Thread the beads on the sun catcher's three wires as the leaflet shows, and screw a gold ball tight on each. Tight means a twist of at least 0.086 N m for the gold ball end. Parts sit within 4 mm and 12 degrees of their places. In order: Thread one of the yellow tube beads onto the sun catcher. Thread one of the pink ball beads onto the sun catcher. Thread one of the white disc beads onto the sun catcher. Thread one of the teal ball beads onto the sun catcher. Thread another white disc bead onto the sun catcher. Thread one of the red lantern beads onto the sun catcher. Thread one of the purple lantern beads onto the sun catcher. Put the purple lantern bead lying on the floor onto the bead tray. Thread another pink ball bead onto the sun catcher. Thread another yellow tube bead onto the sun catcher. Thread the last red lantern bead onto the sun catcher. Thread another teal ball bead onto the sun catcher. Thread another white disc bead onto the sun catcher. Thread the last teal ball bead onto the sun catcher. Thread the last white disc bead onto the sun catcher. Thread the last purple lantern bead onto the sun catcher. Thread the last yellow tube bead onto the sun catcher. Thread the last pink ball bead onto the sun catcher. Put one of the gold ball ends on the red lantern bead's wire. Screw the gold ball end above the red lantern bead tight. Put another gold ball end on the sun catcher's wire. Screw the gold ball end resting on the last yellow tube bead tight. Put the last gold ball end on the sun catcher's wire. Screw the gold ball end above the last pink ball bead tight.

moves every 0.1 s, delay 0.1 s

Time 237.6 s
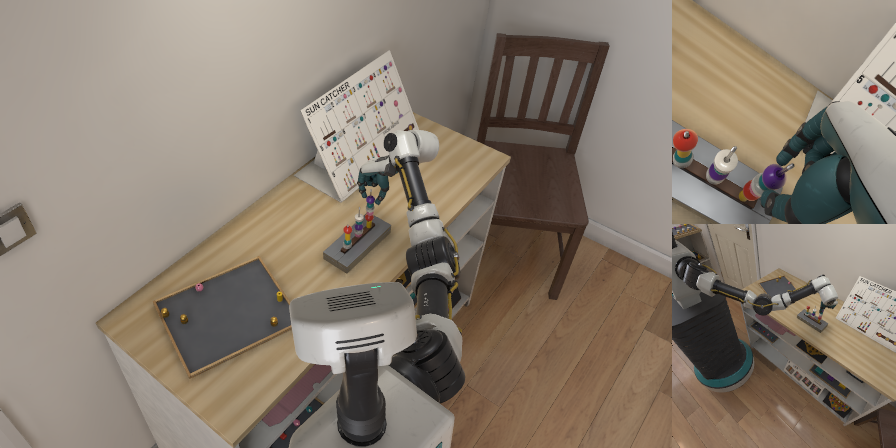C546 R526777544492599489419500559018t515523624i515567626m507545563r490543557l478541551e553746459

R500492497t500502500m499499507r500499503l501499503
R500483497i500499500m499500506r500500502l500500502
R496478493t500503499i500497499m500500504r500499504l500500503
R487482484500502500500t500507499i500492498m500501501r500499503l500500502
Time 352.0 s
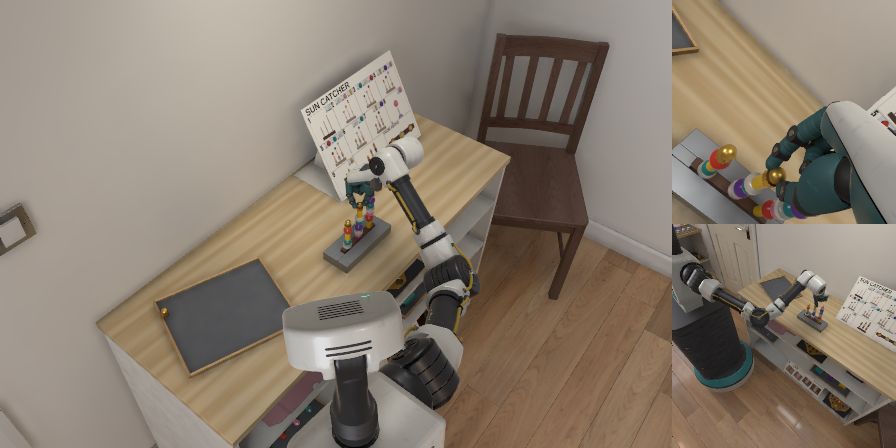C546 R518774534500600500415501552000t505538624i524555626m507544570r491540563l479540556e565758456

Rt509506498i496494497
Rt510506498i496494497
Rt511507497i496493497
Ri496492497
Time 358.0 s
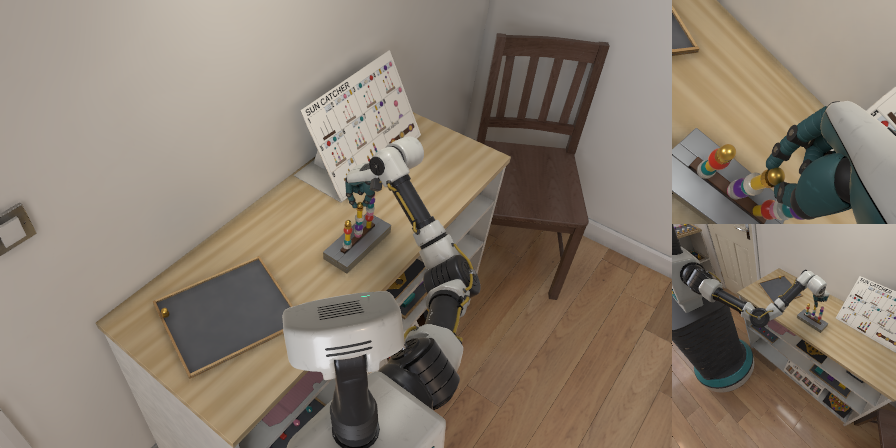C546 R518774534500600500415500552000t506536624i524556626m507544570r491540563l479540556e565758456

Rt510507498i495493497
Rt510508497i496493497
Rt509509497i497492497
hold
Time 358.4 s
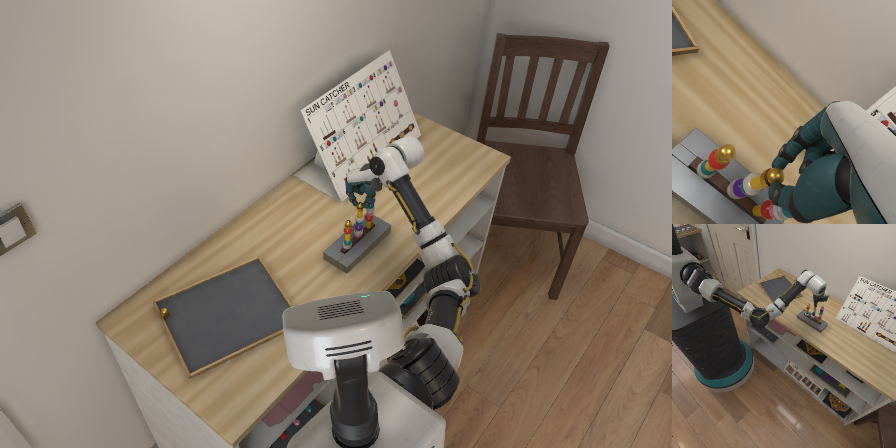C546 R518774535500600500415501552003t512533624i517558625m507544570r491540563l479540556e565758456

Rt504500500i499502500
Rt502496499i499506500
hold
Rt498497500i503504500
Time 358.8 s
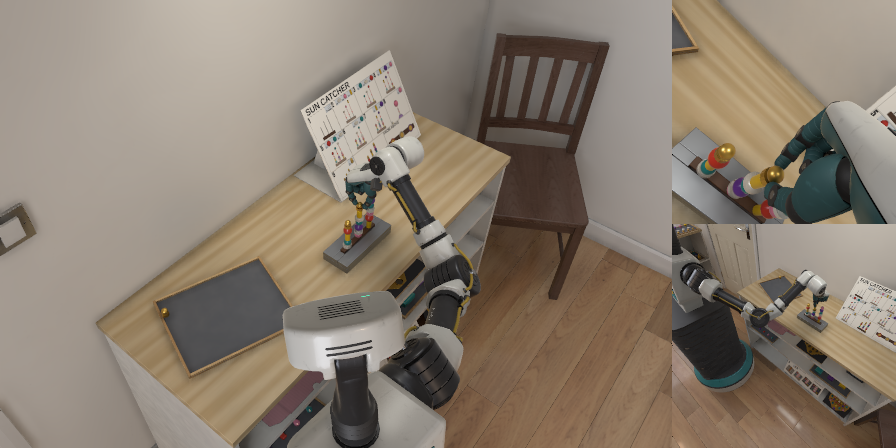C546 R518774535500600500415501552007t516531624i515561625m507544570r491540563l479540556e565758456

R500499498t491500500i508500500
Rt487504500i511496500
Rt488506500i510494500
Rt496508500i505493500
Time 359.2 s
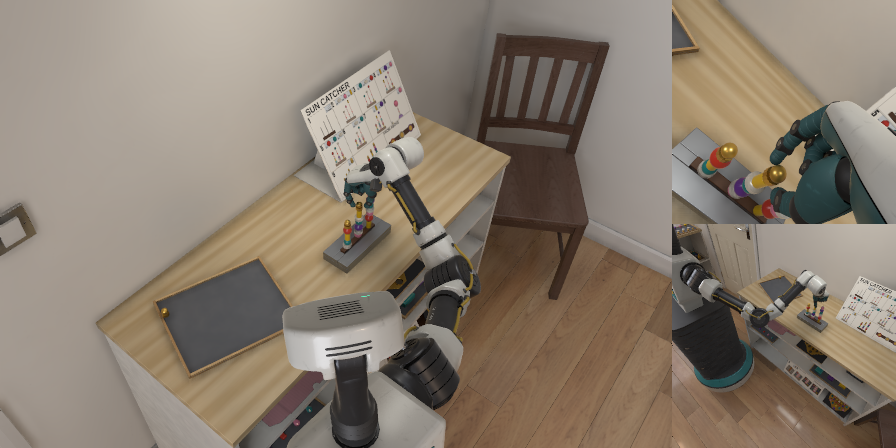C546 R518774534500600500415501552007t506531624i525561626m507544570r491540563l479540556e565758456

Rt503509500i499491499
Rt508510499i495490497
Rt509506500
Rt508505499i496494498
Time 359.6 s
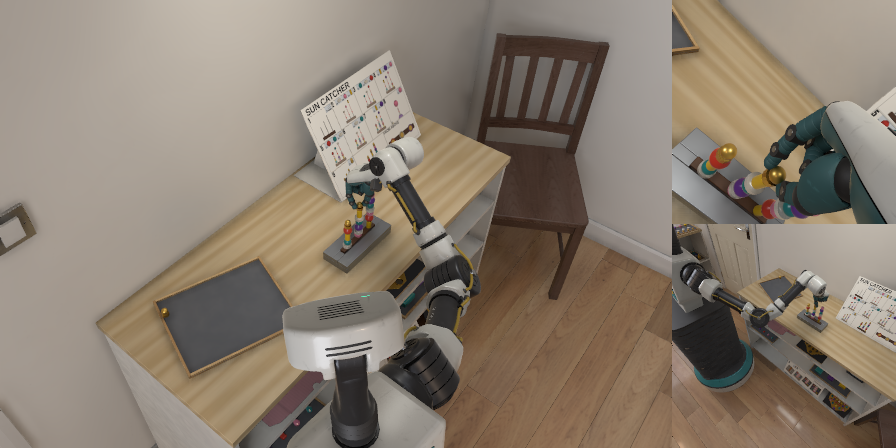C546 R518774534500600500415501552000t505538624i526555625m507544570r491540563l479540556e565758456

Rt508505499i496494498
Rt509505498i496494497
Ri495493497
Rt510507498
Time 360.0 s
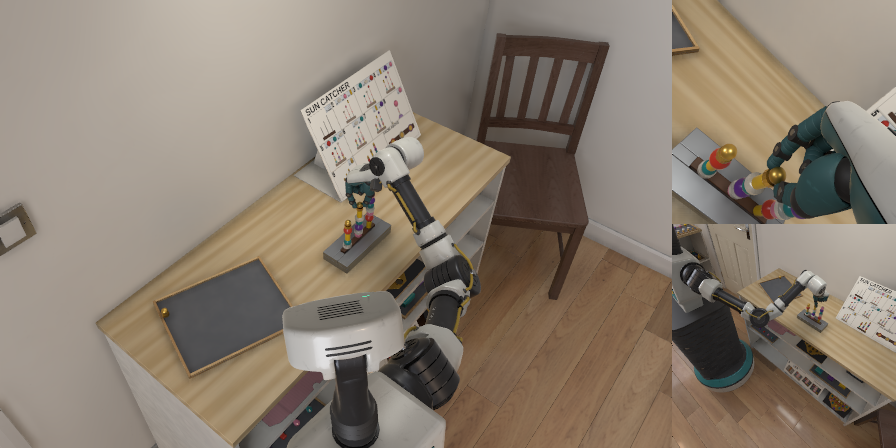C546 R518774534500600500415501552000t507536624i523556626m507544570r491540563l479540556e565758456

Rt510508497i496493497
Rt509509497i496492497
Rt508510497
Rt504500500i498501500
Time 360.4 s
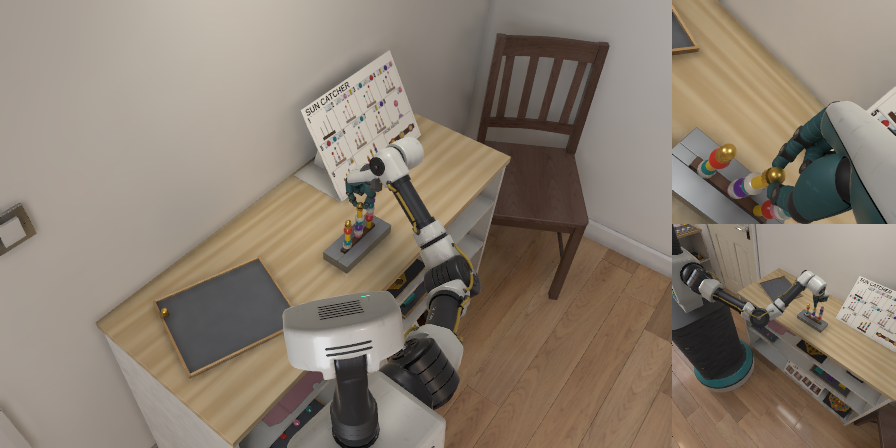C546 R518774535500600500415501552003t514533624i517558626m507544570r491540563l479540556e565758456

Rt502498499i499504500
Rt501496499i499505500
Rt499497499i501504499
Rt493498500i506501500
